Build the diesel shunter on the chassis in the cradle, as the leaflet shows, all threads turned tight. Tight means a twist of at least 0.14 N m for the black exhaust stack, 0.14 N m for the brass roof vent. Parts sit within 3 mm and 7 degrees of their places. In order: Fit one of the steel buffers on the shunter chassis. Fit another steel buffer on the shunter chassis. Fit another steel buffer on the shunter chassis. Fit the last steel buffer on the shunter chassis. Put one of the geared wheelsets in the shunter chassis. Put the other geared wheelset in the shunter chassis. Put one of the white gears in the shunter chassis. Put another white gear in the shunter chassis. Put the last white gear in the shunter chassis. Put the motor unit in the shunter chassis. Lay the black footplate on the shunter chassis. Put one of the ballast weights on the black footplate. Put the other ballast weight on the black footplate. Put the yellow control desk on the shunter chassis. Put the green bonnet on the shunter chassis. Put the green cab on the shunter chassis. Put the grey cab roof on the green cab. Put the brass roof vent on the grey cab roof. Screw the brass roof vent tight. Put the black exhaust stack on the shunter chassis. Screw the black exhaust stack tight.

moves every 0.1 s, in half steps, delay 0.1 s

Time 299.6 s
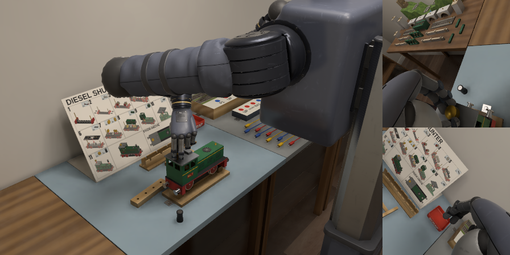C528 R547610567500600500407500537078t515500624i524593626m507593626r490540566l479539559e650558560 L491652490500600500489500599015t518470624i525438626m506442625r490457556l478458551e461577449

L496494500498424500500t500504500i500496500m500496500
L498496500498406500500t499505500i499493500m500491500r500502504l500500503
L498498500500398498500t498503500i499495499m501492499l500501503e471514434
L498500498500398498500m501494500r500502507l501502506
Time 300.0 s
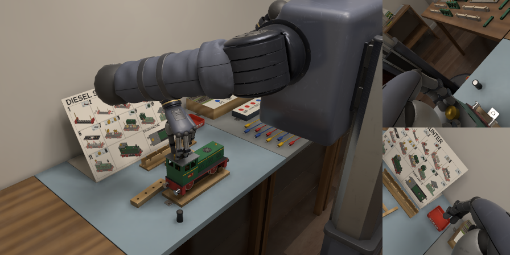C528 R547610567500600500407500537078t515500624i524593626m507593626r490540566l479539559e650558560 L490651490500600499434501575027t517475624i524432626m506434625r490458558l478459552e457579439

L498498498500398498500i500500499m500499500r500500504l500501503
L500498498500400500500t499494500i500504500m500504500r500501506l501501505e474502410
L502502498502414500500m500505500
L502506498502434500500i500504500m500505500
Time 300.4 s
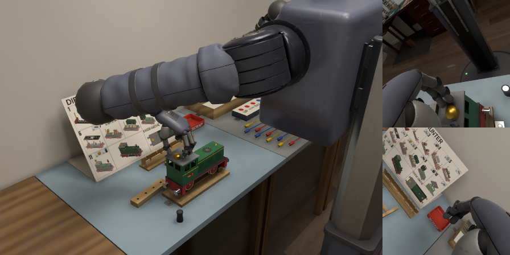C528 R546610567500600500407500537078t515500624i524593626m507593626r490540566l479539559e650558560 L490651490501600499400501509025t515473625i524433625m506433625r490460564l479461558e452580421

L502506498502456500500t500496500i500505500m500505500
L500504500500474500500t500496500m500505500
L502504500500490500500t500500499i500504500m500505500
Lt500498499i500501500m500501500
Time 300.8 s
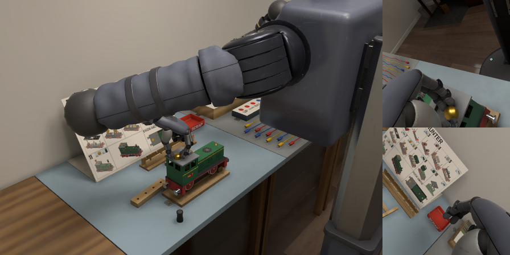C528 R547610567500600500407500537078t515500624i524593626m507593626r490540566l479539559e650558559 L490652490501600500402500480016t515469625i524437625m506438625r490460566l479461559e451581415

L500502498500506500500t501490497i499503499m500503498r500500499l500500499
L498500498500512500500t502481495i499506498m499506497r500500497l500500497
L500500500500530500500t502480494i499508497m499507496
L502498500500548500500t502485496i499506498m500506498r500500497e505494545
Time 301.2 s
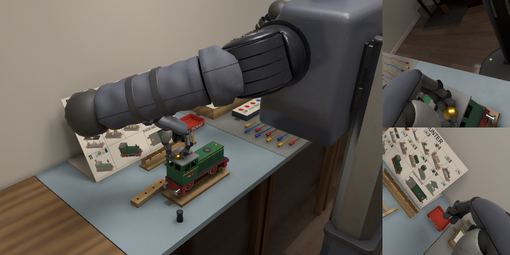C528 R546610567500600500407500537078t515500624i524593626m507593626r490540566l479539559e650558560 L490652489500600500401500487014t515467624i524438625m506439625r490460564l479461558e451581417

L502498500500560500500t501487496i499507498r500500497l501499498
L502498500500564500500t499485495i498509497m500506497r500500497l501499498
L500500498500558500500t497483494i498511497m500507497r500500497l501499498
L500500498500548500500t496480492i498511496m500507496r500500497l500500498
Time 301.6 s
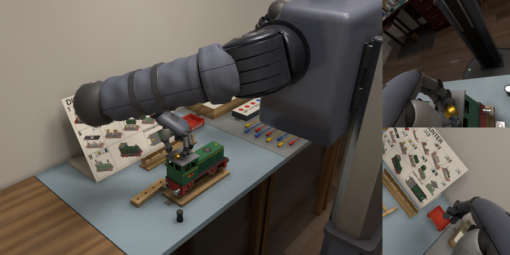C528 R547610567500600500407500537078t515500624i524593626m507593626r490540566l479539559e650558560 L490652490500600500405500531013t520467624i524437625m506440624r490460561l479460555e454581429

L500498498498544500500t495480492m500507497l500500498
L500498498500544500500t494481493r500499498l500500498e511490542
L500500500500544502500l500499498
L500500498500544502500
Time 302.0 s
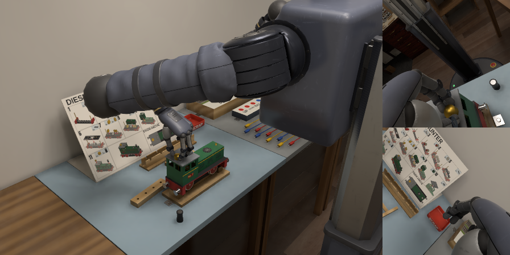C528 R547610567500600500407500537078t515500624i524593626m507593626r490540566l479539559e650558559 L490652490501600500421500561012t520466624i524437625m505441624r491460558l479460552e456579438

L500500496500536500500t493482493i498513496m501505498r499499499
L498500496500526500500
L498500498500516500500
Lt492481492i499511496r500499499l500499499
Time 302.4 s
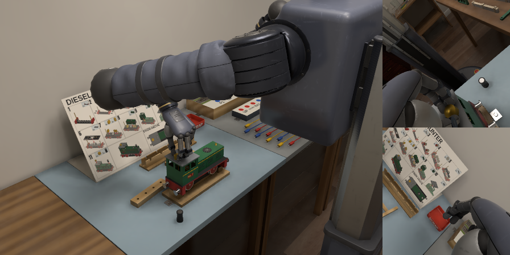C528 R547610567500600500407500537078t515500624i524593626m507593626r490540566l479539559e650558560 L491652490501600500438500578012t519466624i523437625m506441624r490459557l479459551e458579441

hold
hold
L498500496500494502500t495490497i499506499m500503499
L496500496500486500500t501500500i499500500m500501500r500500501l500501501
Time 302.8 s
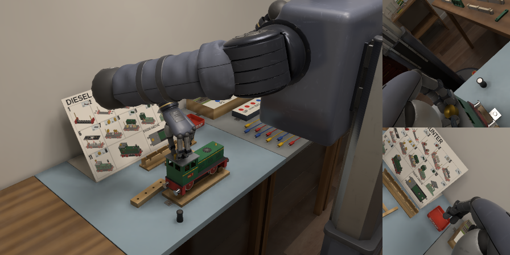C528 R547610567500600500407500537078t515500624i524593626m507593626r490540566l479539559e650558560 L490652490500600500438500579012t518466624i524438625m506441624r490458556l478458551e458579441

L496496496500470500500t501501500i499498500m500499500
L496492496500452500500t501502500i500497500m500497500e482498462
L498492496500430500500t500503500i500496500m500496500e478498447
L498494498500418500500t499505500i500495500m500494500r500501502l501500501e477504433
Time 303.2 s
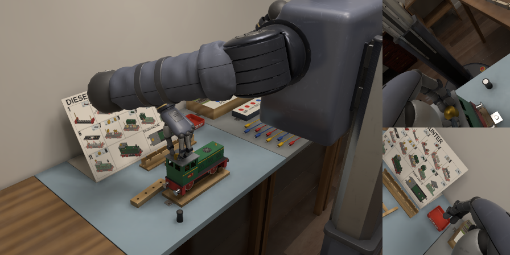C528 R547610567500600500407500537078t515500624i524593626m507593626r490540566l479539559e650558560 L490651489500600500419500559018t519470624i524435625m506437625r490458557l478459552e455579434

L500502498500424498500t498505500i500497500m500495500r500500503l500500501
L502508500500440498500t497503500r500501504l501502505
L502506500502460500500l500501504
L502502500502476502500t498495500i500504500m501504500r500501506l501502506
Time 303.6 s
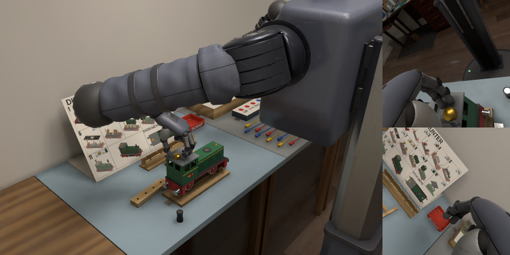C528 R546610567500600500407500537078t515500624i524593626m507593626r490540566l479539559e650558560 L490652489501600500401501512028t517474624i524431625m506432625r490459561l478460555e452581422

L500500500500488500500i500505500m501505500
Lt499495500i500505500
Lt500499500i500505500m500505500
Lt500501500i500505500m500505500
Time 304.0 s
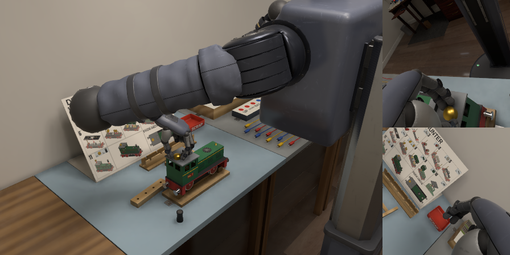C528 R547610567500600500407500537078t515500624i524593626m507593626r490540566l479539559e650558560 L490652489501600500400501504019t515470625i524436625m507436625r490460566l479461559e452581420

Li500505500m500501500
L500500500i500506500
Lt500494499i499503499m500504499
Lt501482495i498508497m499510496r500500498l500499498
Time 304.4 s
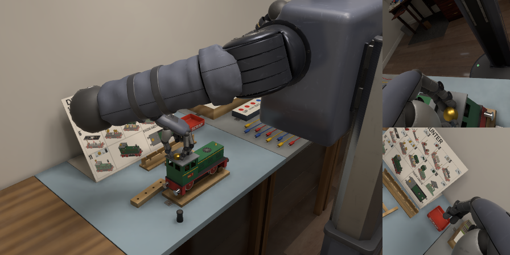C528 R547610567500600500407500537078t515500624i524593626m507593626r490540566l479539559e650558559 L491652489501600500400501504017t515471625i524441626m507438626r490460566l479461559e452581420

Lt502481494i498508496m499510496r500500497l501500497
Lt502479493i498510496m499511495l501500497
Lt502479493i498511496m500511495r500500497l501500497
Li498511496r500500497
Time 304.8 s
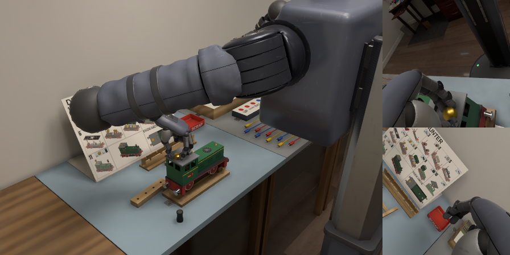C528 R547610567500600500407500537078t515500624i524593626m507593626r490540566l479539559e650558560 L490652489501600500400501504013t515469624i524441625m506439625r490460563l479461556e452581420

Ll500500498
Lr500500497l500500498
hold
Lr500499497l500499498
L500498500500502500500
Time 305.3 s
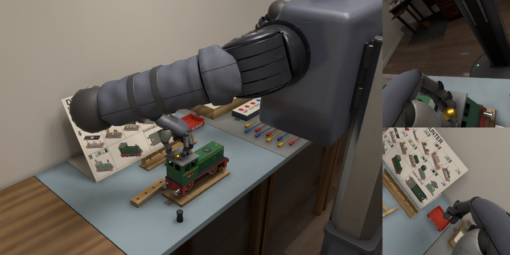C528 R547610567500600500407500537078t515500624i524593626m507593626r490540566l479539559e650558560 L490652489501600500400501504013t515469624i524441625m507439625r490460558l479461553e452581420

L500498500500504500500
L500498500500504500500r499499499l500499499
L500498500500504500500
L500498498500504500500
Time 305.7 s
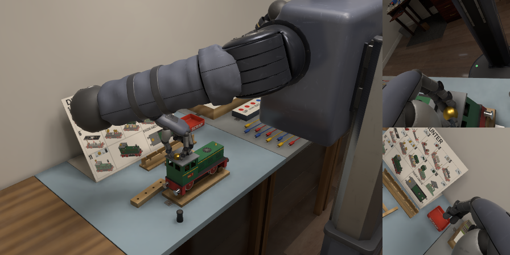C528 R547610567500600500407500537078t515500624i524593626m507593626r490540566l479539559e650558560 L490652489501600500400501507013t515469624i524441625m507440625r490458557l478459552e452581421

L500498498500504500500r500499499l500499499
L500500500500504500500
L500500500500504500500r500499499e498490504
L498498498500504500500t501479492m499511495e497490506
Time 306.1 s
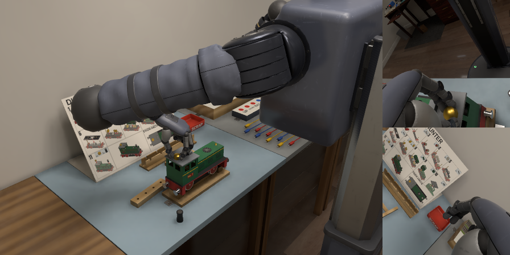C528 R547610567500600500407500537078t515500624i524593626m507593626r490540566l479539559e650558560 L490652489500600500400500510013t516469624i524441625m507440625r490458556l478458551e452581422

L498498500500504500500e500498502
L500498500500504500500t501476491i497512495m499513494
L500498498500504500500t501478492m499512495
Lt500480493i498511496m499511495
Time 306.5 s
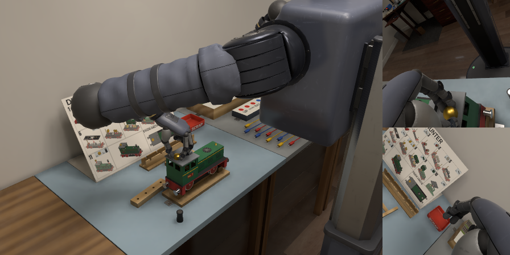C528 R546610567500600500407500537078t515500624i524593626m507593626r490540566l479539559e650558560 L490652489500600500401500513013t516468624i523441625m506440625r490457556l478458551e452581423

L500498500500504500500
hold
L500498500500504500500
L500498500500504500500t500478492i498512496m500511495
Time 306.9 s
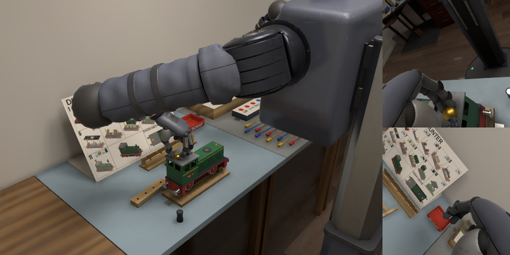C528 R546610567500600500407500537078t515500624i524593626m507593626r490540566l479539559e650558560 L490652489501600500401500515013t516468624i524441625m505440625r490457556l478458551e452581424

L500498500500504500500t501475490i497513495m500513494
L500498500500506500500t501472488i497515494m500514493
L500498500500506500500t501471487m500515492
L500498500500504500500i497516493
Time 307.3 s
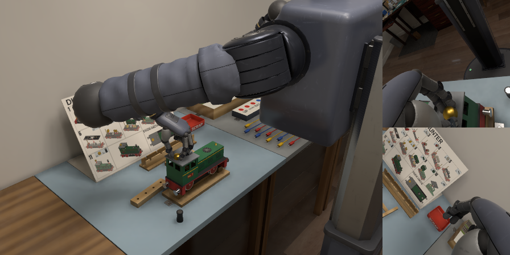C528 R547610567500600500407500537078t515500624i524593626m507593626r490540566l479539559e650558560 L490652489501600500402501519012t516468624i524441625m505440625r490457556l478458551e453581425

L500498500500504500500
L500498500500506502500
L500498500500506502500
L500498500500504500500
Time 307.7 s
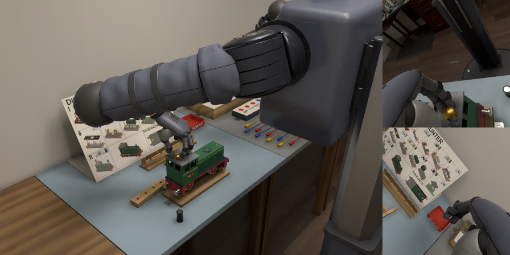C528 R546610567500600500407500537078t515500624i524593626m507593626r490540566l479539559e650558560 L490652489500600500402500522012t516467624i523440625m505440625r490457556l478458551e453581426

L500498500500504500500t499472488
L500498500500506500500
L500498500500506500500
L500498500500504500500
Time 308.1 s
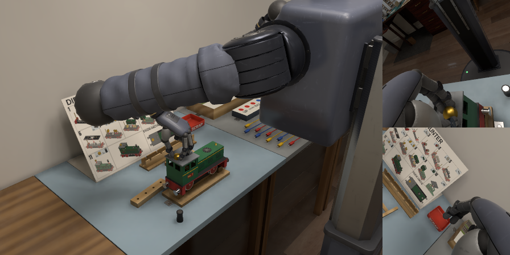C528 R546610567500600500407500537078t515500624i524593626m507593626r490540566l479539559e650558560 L490652489501600500403501525012t517467624i523440625m505441625r490457556l478458551e453581426

L500498500500504500500
L500498500500506500500t497472488
L500498500500506502500
L500498498502506502500
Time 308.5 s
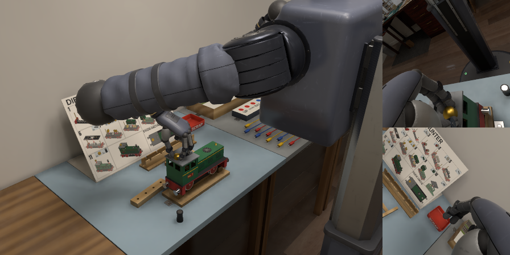C528 R546610567500600500407500537078t515500624i524593626m507593626r490540566l479539559e650558560 L490652489500600500404500529012t517467624i523440625m505441625r490457556l478458551e453581427

L500498498502506500500
L500498500500506500500
hold
L500498500500504500500t495472488m501514493
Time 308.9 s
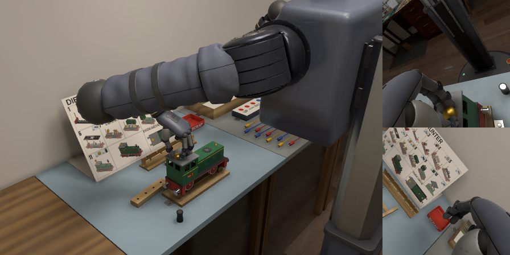C528 R546610567500600500407500537078t515500624i524593626m507593626r490540566l479539559e650558560 L490652489500600500405500532012t517468624i523440625m505441625r490457556l478458551e453581428

L500498500500506500500
L498498500500506500500
L498498500500506500500
L498498500500506500500
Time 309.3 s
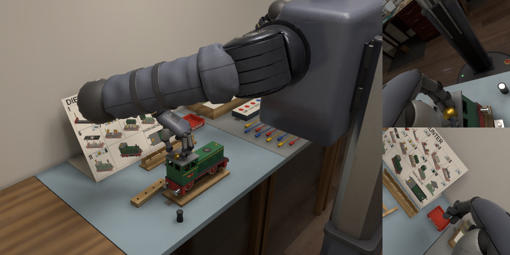C528 R547610567500600500407500537078t515500624i524593626m507593626r490540566l479539559e650558560 L490652489501600500406501535012t517468624i522441625m507440625r490457556l478458551e454581429

L498498500500506502500
L498498500500506502500t494472487i499516494m499514493
L498498500500506500500
L498498500500506500500
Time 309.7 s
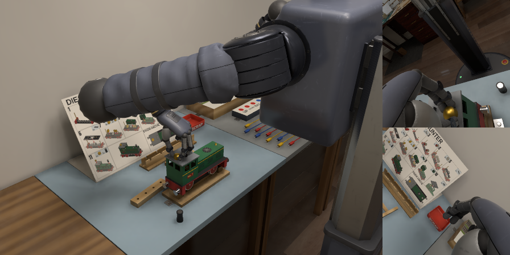C528 R547610567500600500407500537078t515500624i524593626m507593626r490540566l479539559e650558559 L490652489500600500408500538012t517468624i525441625m507440625r490457556l478458551e454581430

L498498500500506500500t493472488i497514495
L498498500500506500500
hold
hold
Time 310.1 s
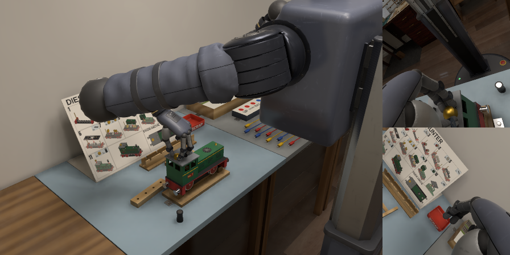C528 R547610567500600500407500537078t515500624i524593626m507593626r490540566l479539559e650558560 L490652489501600500409501541012t517467624i525441625m506440625r490457556l478458551e454581430

L500498498502504500500
L500498498502508500500
L500498500500508500500
L500498500500508502500
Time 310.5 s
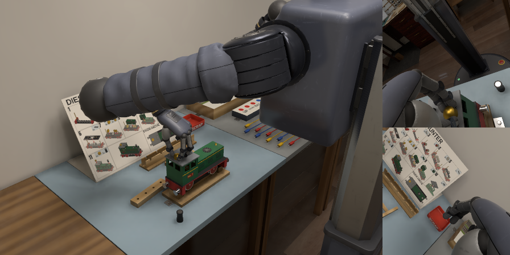C528 R546610567500600500407500537078t515500624i524593626m507593626r490540566l479539559e650558560 L490652489501600500410500544012t517467624i525441625m506440625r490457556l478458551e454581431

L500498500500508502500t492472487i496514494
L498500500500508500500
L498500500500508500500
L500498500500508500500
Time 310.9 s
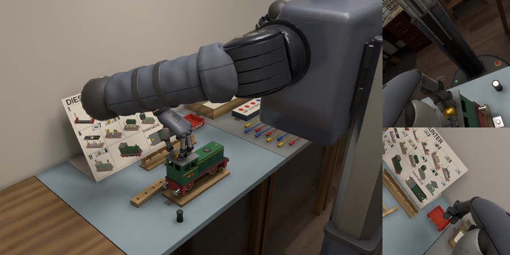C528 R547610567500600500407500537078t515500624i524593626m507593626r490540566l479539559e650558560 L490652489500600500412500548012t517467624i524441625m506440625r490457556l478458551e455581432

L500498500500508500500
L500498500500508500500
L500498500500508500500t491473488i497515494
L500498500502508500500
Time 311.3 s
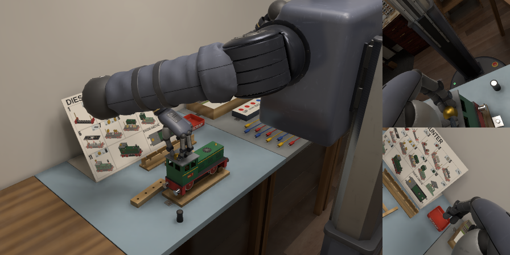C528 R547610567500600500407500537078t515500624i524593626m507593626r490540566l479539559e650558560 L490652489500600500414500552012t517467624i524440625m506440625r490457556l478458551e455581433

L500498500502508500500e499492506
L498498498500508500500
L500498500500508500500
L500498500500506500500t490473487i497513495m499516492
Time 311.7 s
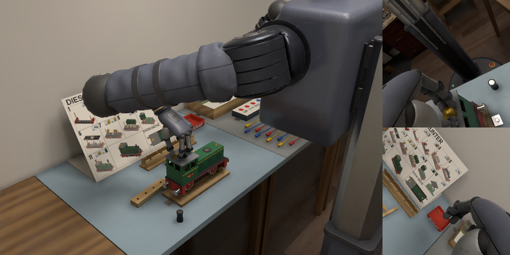C528 R546610567500600500407500537078t515500624i524593626m507593626r490540566l479539559e650558560 L490652489500600500417500556012t517467624i525441625m506440625r490457556l478458551e455580434

L500498500500506500500
L502498500500508500500
L502498500500508500500
L498498500500508500500t505478492i496514494
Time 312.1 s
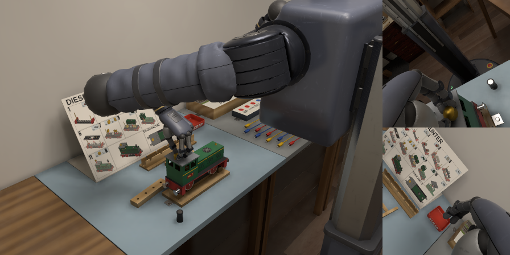C528 R547610567500600500407500537078t515500624i524593626m507593626r490540566l479539559e650558559 L491652489501600500420500559000t501452616i524445624m505446623r490457556l478458551e456580436

L496498500500506500500t516486496i497513495m500511495
L498500500500506500500
L498500500500506500500t514488496m499512494
Lt512487495i498508497m499515493
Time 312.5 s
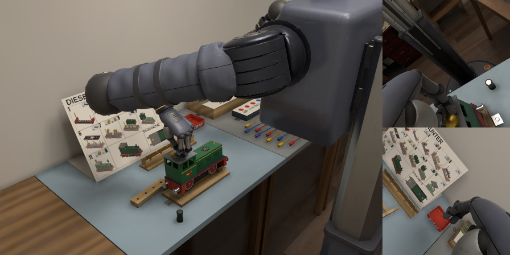C528 R547610567500600500407500537078t515500624i524593626m507593626r490540566l479539559e650558560 L490652489501600500423501563000t505449617i522453622m506444625r490457556l478458551e456580436

Lt512487495
L500500500i498508497m500516491
Lt512486494m499517491
L498502502i498508497
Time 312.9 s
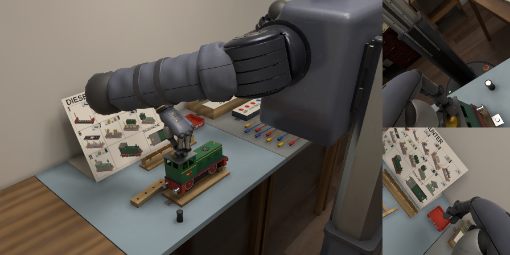C528 R547610567500600500407500537078t515500624i524593626m507593626r490540566l479539559e650558560 L490652489501600500423501564000t508448617i522454622m510444626r490457556l478458551e456579436

Lt510486493
Li498508496m496518490
L500500502500500500500t510486493m496519490
Li498508496
Lm498518490
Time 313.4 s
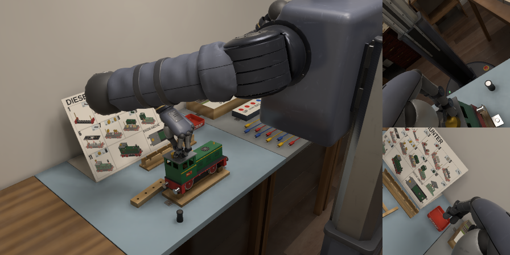C528 R547610567500600500407500537078t515500624i524593626m507593626r490540566l479539559e650558560 L491651488501600500423501564000t507448618i522455622m508444626r490457556l478458551e456579436

Lt510487492i498508496m497518491
Lm497517491
hold
Lt511487492
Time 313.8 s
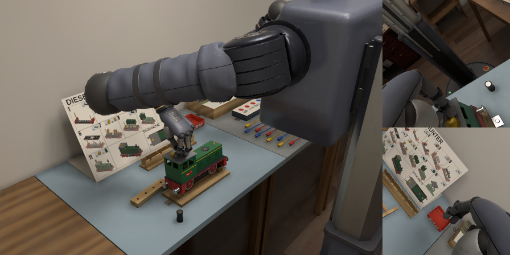C528 R547610566500600500407500537078t515500624i524593626m507593626r490540566l479539559e650558560 L490651488501600500423501564000t507449617i519455622m502444626r490457556l478458551e456579436

Lm504516492
Lt510490494i502506497m504514493r500500501l500500501
Lt507506501i503496501m505502498r500500503l500500503
Lt503525505i503478503m505487500r500502508l501502506
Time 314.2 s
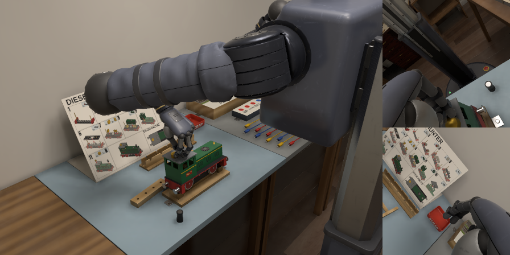C528 R547610567500600500407500537078t515500624i524593626m507593626r490540566l479539559e650558560 L491651488501600500423501564000t509450617i521455622m503445626r490458557l478458552e456579436

Lt503529505i503477503m503479502r500501506l501502507
Lt503529506i502483502m501484501r500501503
Lt505530507i501489501m501492500r500500502l500501503
Lt506530506m501498498r500500502
